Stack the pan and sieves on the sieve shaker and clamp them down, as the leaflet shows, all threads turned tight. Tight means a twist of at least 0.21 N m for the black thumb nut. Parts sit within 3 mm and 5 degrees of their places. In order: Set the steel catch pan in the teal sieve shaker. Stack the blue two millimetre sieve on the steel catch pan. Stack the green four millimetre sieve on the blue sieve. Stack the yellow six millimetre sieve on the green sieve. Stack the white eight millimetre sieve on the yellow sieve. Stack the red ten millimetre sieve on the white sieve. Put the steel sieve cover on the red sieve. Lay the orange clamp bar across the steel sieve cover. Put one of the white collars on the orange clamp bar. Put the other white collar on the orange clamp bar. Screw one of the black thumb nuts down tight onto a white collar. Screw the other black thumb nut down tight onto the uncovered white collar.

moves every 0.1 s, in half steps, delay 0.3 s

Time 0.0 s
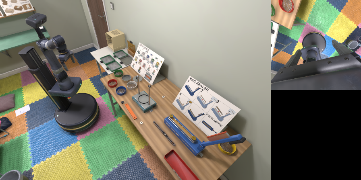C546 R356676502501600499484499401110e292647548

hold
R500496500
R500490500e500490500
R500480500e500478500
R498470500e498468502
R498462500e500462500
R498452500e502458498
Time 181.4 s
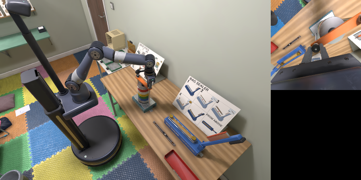C546 R521692446501600500480500598028e439614452

R500500500500450498500
R498500500500422500500
R498498500500400500500
R498498500500390500500
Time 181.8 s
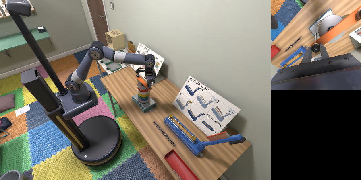C546 R521692446501600500476500597033e438614452

R498498500500390500500
R498498500500388500500
R498498500500390500500
R498498500500390500500
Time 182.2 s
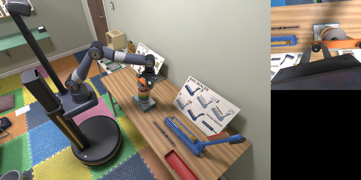C546 R521693447501600500414501551038e439614452

R498500500500390500500
R498500500500390500500
R498498500500388500500
R498498500500390500500
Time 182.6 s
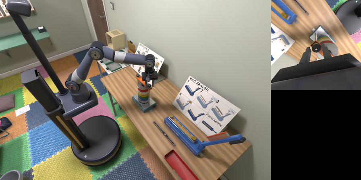C546 R521692447501600500404501473038e439614452

R498498500500390498500
R498498500500388498500
R496498498498390500500
R498500498498390500500
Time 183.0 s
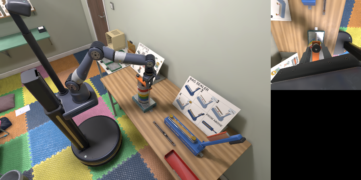C546 R521693447501600500456501410038e439614452

R498500500500388500500
R498498500500390500500
R498498500500390500500
R498498500500390500500
